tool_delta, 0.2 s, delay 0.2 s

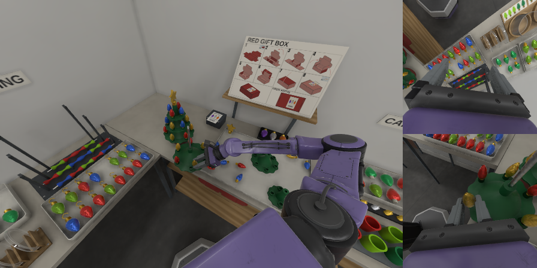R -24 589 363, -78 63 -1, -9 -10 99, 28. L -553 285 107, 0 100 0, -96 0 -27, 94. Base. Head -28 46. Camera 709, 0 72 69, 100 0 0

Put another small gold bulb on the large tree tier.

R505504523498502517495 L500500500 E500499
